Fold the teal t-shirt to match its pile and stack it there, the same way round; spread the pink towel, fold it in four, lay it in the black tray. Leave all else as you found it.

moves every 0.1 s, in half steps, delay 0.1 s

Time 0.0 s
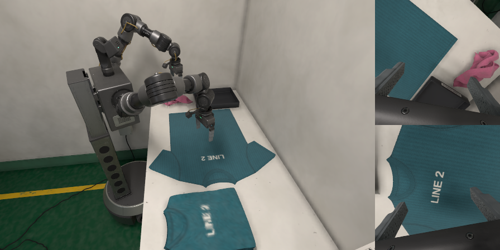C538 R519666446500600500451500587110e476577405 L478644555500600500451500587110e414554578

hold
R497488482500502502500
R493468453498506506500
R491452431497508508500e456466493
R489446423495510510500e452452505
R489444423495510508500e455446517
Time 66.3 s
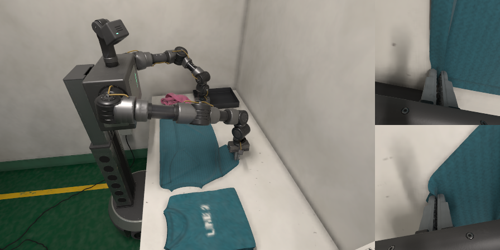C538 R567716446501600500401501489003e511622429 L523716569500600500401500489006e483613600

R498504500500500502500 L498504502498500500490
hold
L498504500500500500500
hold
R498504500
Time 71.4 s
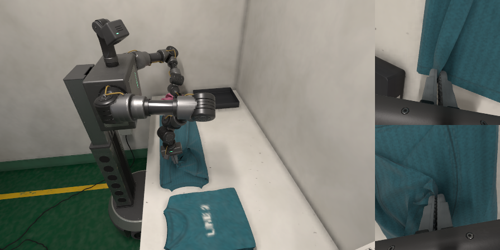C538 R478711437517598501402517490003e514605416 L493711566542591504410542490005e464618620

R488504497500500498527e500526502 L498502500500500500526
Re500518506
hold
hold
hold
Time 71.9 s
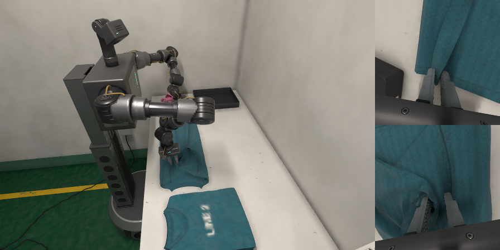C538 R477712437518598501402518490030e514609416 L493712566542591504410542490026e464618620

R500500500
hold
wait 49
R496500498500500502500 L496500498
R492500497500500506500e500506474 L490500497
R486500499499500510500e498510466 L482500497
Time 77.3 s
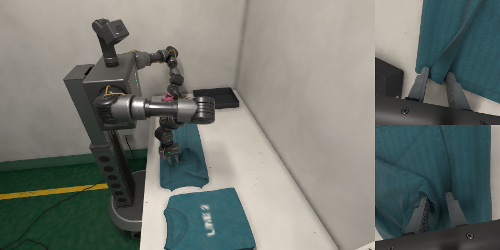C538 R476712436517598501402517489030e513609414 L492712566542591504410542490031e464618620

R482500499499500512500e497514462 L476498496
R476500498499500514500e498512464 L470498498
R470500496499500518500e495512458 L466498498
R468500496499500520500e493510461 L466494498
R470496496499500520500e492510463 L470486496
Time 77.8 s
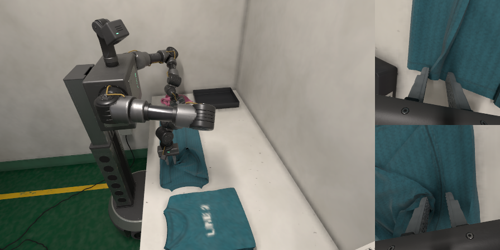C538 R471712436505600500401505489030e512612405 L486711565542591504410542490031e464619620

R472490496497500518500e498504472 L476478496
R472482496497500518500e499492478 L480474497
R474472498499500518500e497474484 L484472497502500502500
R476468496499500518500e499462486 L488476497502502506500
R491464491499500514500e500436494 L498474496501504508500
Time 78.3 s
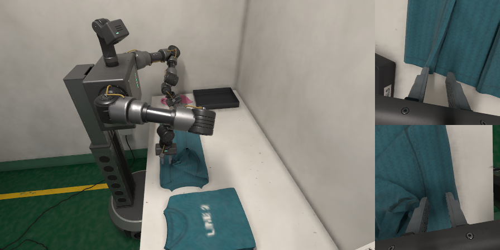C538 R464707435489599499401489489030e512608400 L480706564541591504410542490031e470613615

R505464486499500510503e500408506 L504472496501504510503
R521464481e494400500 L506472494499506512500
R530462478500500500503e487416479 L508470495499506512500
R534464476e481444451 L508472495499506512500
R534464474e477466432 L511470493501506512500
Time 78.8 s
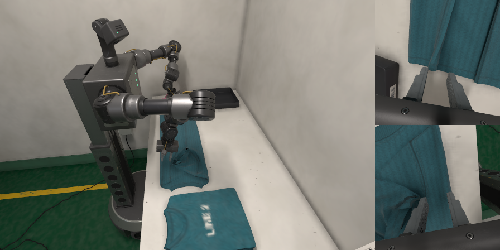C538 R467698431484599498402484489033e510589396 L481699564533594502406533494034e471603615

R536466474e475478426 L509472491501506514500
R536464474500500498503e471486426 L509472493501506514503
R538464477e471486430 L510470495499506512500
R534464476e470488438 L508472495499506512500
R536464476e470490440 L508472495501506512500
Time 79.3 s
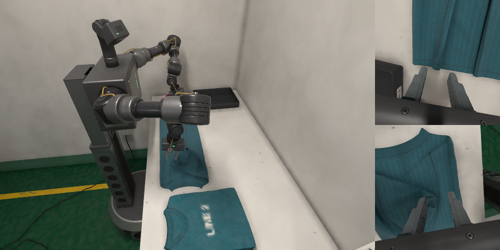C538 R476690425485599499402485489036e503584378 L484692562523597501403523499037e471594615

R534464474e468494442 L509472493501506512500
R536466474500500498500 L510470495501506512500
R534466474500500498503 L508470495499506512503
R532468478 L508474497499504510500
R525474484 L506480496499504508500
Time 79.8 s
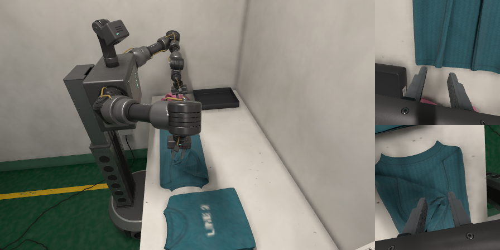C538 R485681419486599499402486489039e495580366 L486684560513599501401513505037e471587613

R519482487498500498500 L504486498502504506500
R513488491 L504490498500502506500
hold
R502496500
hold
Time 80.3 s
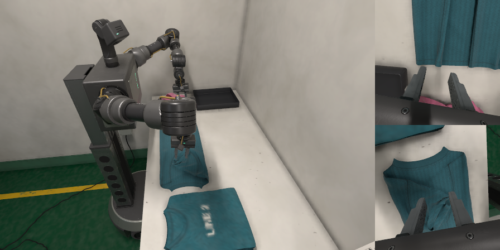C538 R488677416487599498401487489039e493578365 L487682560508600500401508506040e471586613

hold
hold
R502504502500498500500 L507500492500496500500
R503508508500494500500 L513502485500492500500
R507514515502488498500 L524502474500484500500
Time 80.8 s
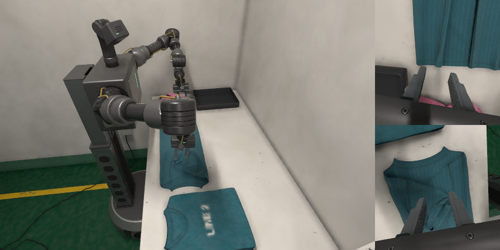C538 R488678417487599498402487488039e494579366 L488682558508600500400508504040e472586611

R511518519502484496503 L534504466500478502500
R510522523502480496500 L543504457500472502500e544494447
R512524527502476496504 L547504451498468502500e542494445
R512526529502476496500 L548504449498466502500
R512526529502476496500 L547504451498466502500
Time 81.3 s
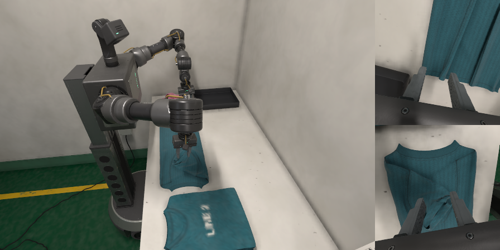C538 R491683423490599498405490471043e499582372 L498683548506600501402506480040e482585599

R510526529502476496500 L547504451498468502500
R512526529502476496500 L550504449498468500500
R512526529502476496500 L548504449498468500500
R512526529502476496503 L550504449498466500500
R512526529502476496500 L548504449498466502500
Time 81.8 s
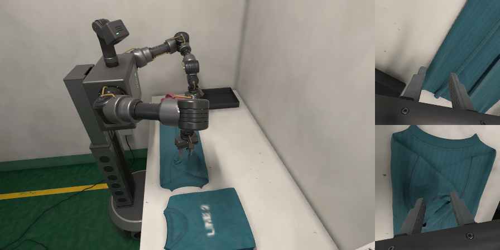C538 R494690430493600498413493451043e505588381 L510684536504600501412505453040e490587586

R512526529502476494504 L548504449498466502500
R512524529502476494500 L548504449500468502500
R512526529502476496500 L550504449498468500500
R512526529502476496500e514516533 L550504449498468500500
R512526529502476496500 L550506449498466502500
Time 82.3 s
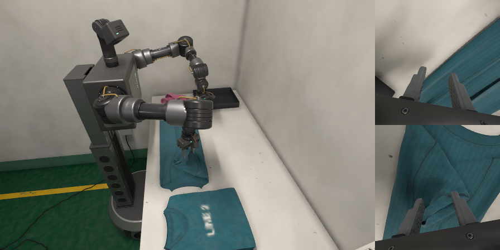C538 R497696437497600498425497434047e508593388 L522685523502600501428502430040e496591572

R510528529502476496503 L550504449498466502500
R510532527502478496500 L548504449498466502500
R504540524502480496500 L548504449498468500500
R503546520502482498500 L548504449500468500500
R497552516500484498500 L543504453500470500500
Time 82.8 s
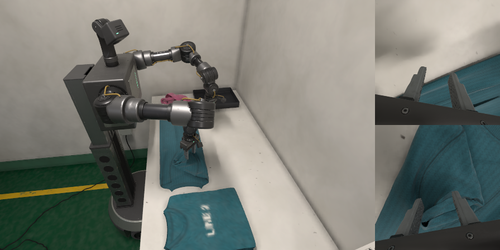C538 R499705443500600500438500422050e511600395 L534686510500600500451500413040e499595555

R495550514500486500500 L541504459500472500500
R495540510500490500500 L530502470498480500500
R498526506 L521500479498486500500
R498514504 L511500489
R498504502500500498497
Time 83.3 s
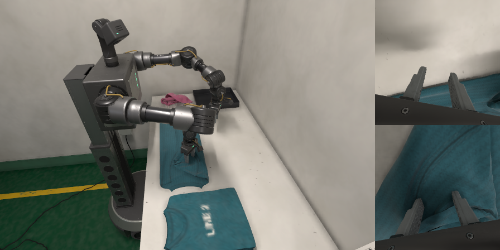C538 R499714446500600500444500417050e512608398 L541687503499600499466499406040e500598544

R498500500500500498496
R498498500500500500509
hold
R500500500
hold
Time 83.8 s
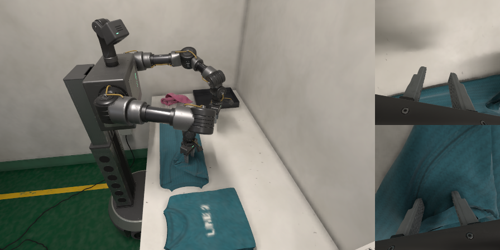C538 R498714446500600500444500417049e512608398 L541687503500600499466499406040e500598544

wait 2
R487500509
R477500516e506498522
R468500522
R468500522
R468500522
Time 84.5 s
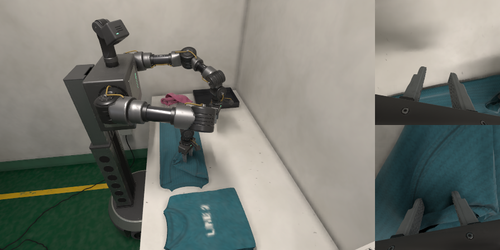C538 R494714449500600500444500417049e513609404 L541687503500600499466499406040e500598544

R469500520
R469500520
R469500520
R468500522
R468500522
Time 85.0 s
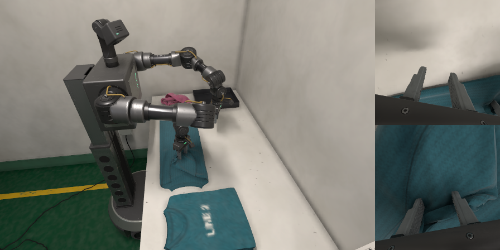C538 R487714454501600500444500417049e513611412 L541687503500600499466499406040e500598544

R468500522
R468500522
R468500522
R468500522
R469500520
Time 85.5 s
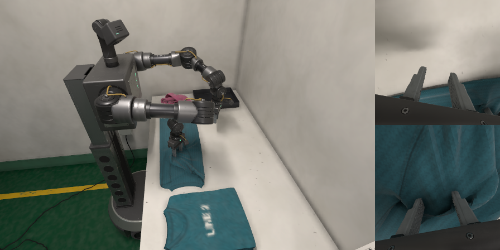C538 R479714459500600500444500417049e513613422 L541687503500600499466499406040e500598544

R471498520
R477482518500498500500
R483462517500496500500e500466532
R489450515500496500500e502448528
R489450515500496500500
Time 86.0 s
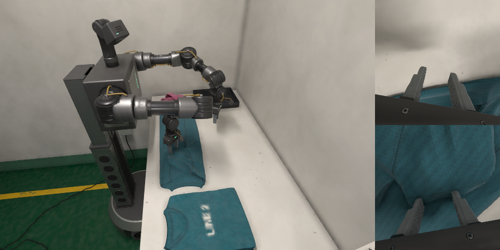C538 R473709464501600500445500416049e513608430 L541687503500600499466499406040e500598544

R489450515
R491452515500496500500
R493470510
hold
hold
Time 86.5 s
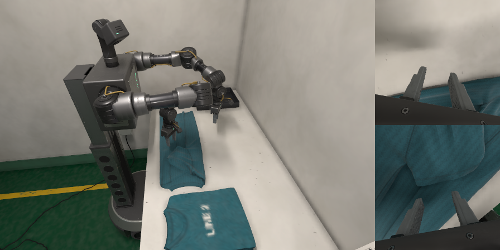C538 R471699467501600500447500415049e512600435 L541687503500600499466499406040e500598544

R500500500
hold
R503498510
R510496525500498500500
R519494543500496500500
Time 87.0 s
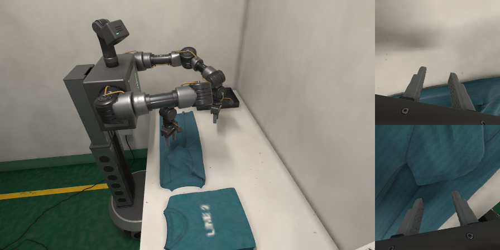C538 R471699468501600500447500415049e512599435 L541687503500600499466499406040e500598544

R526492560500494500500
R531490572500492500497
R533490576500490500500
R533490578500490500500e489486539
R533490576502492500500e485488543
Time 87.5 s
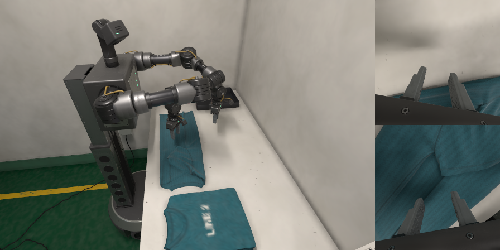C538 R478697484500600499453500412046e510597444 L541687503500600499466499406040e500598544

R535488577502492500497e483486545
R535490577502492498500
R533490576500492498500
R533490576500492500500
R533490574500492500497
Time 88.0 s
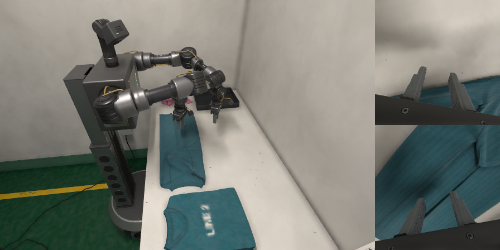C538 R487695503500600499459500409043e505595455 L541687503500600499466499406040e500598544

R533490576502492500500
R529490568502492498500
R524492556500494498500
R516494535500496498500
R507498517
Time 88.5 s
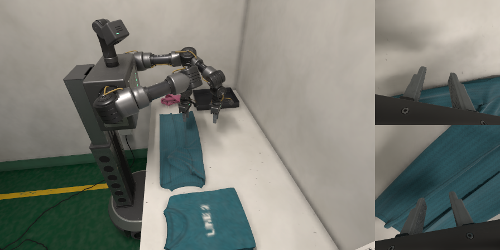C538 R494693519500600499465500406040e500594466 L541687503500600499466499406040e500598544

hold
hold
hold
B500500501
B498500509
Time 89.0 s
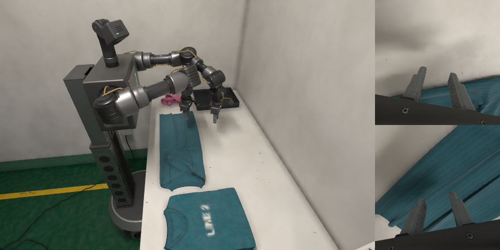C538 R494692520501600500466500406040e500594466 L541687503500600499466499406040e500598544

B494500522
R498498502 L498498502 B489500539
R496498504 L496498506 B485499553
B482499565
R496500504 L496498504 B481499570
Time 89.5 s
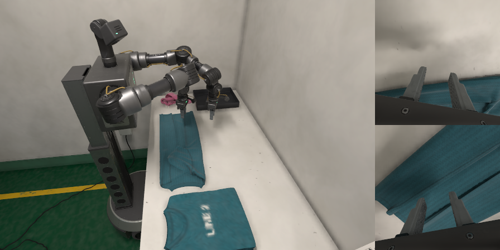C538 R484692531501600500477500403040e495594481 L533687520500600500477499403040e483598558

L498498500500498500500 B480499573
B480499574
B481499569
B483499561
B487499547
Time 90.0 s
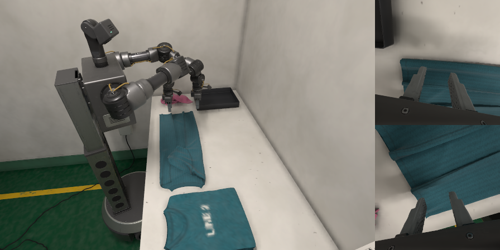C538 R458692550501600500503500400040e482595504 L508687552500600499504499400040e452598575

B491500533
L504502496 B495500516
R506500496 L506502494500502500500
hold
hold
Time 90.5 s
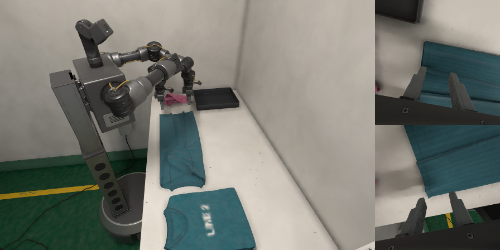C538 R449692554501600500511500401040e478594508 L499687560500600499511499401040e443598578

hold
hold
R498512502500500500503 L498516504500500500503
R500528504500500500505 L500534506500500500506
R500540506 L497552510
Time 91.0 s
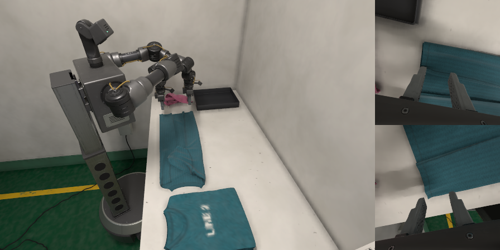C538 R449694554501600500511500401040e478596509 L499689560500600499511499401040e444600578

R499546510500500500506 L499558512502500500508
R497548510 L497564512
R495548508500500502500 L497560510
R498546504e498554502 L497558510
R498546502e500558498 L497558508
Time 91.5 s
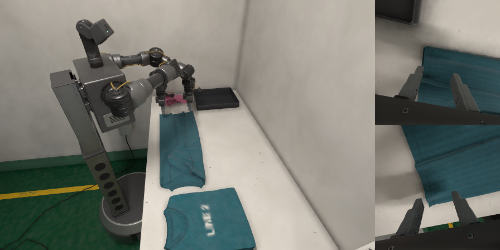C538 R449705556500600500511500401050e475606511 L498703563500600500511500401048e444610577

R500542502e498550498 L500552504
R502534502 L500542502500500500503
R500520500 L500524500
hold
L500500500500500500497
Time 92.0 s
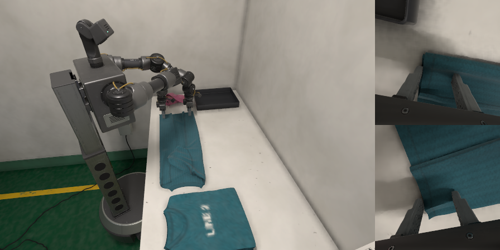C538 R449713557500600500511500401050e475614510 L498713564500600500511500401051e444616575

hold
L500500500500500500490
hold
L498500500500500500510
hold
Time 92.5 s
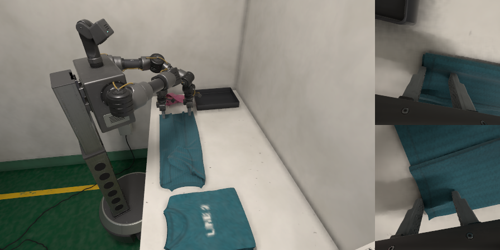C538 R449713557500600500511500401050e475614510 L498713564500600500511500401041e444616575

hold
hold
R500504494 L503504492
R501508490 L503508486
R501514490 L501514488
